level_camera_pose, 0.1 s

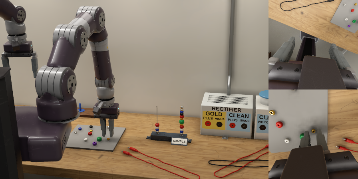R -132 782 1639, 0 100 0, 99 0 -16, 20. L -436 507 1586, 0 100 0, 100 0 -1, 94. Base. Camera 823, -1 34 94, 100 3 0
R467696660500600500599500484020 L391627647500600500600500499094 B500500500

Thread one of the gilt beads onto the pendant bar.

R467699660
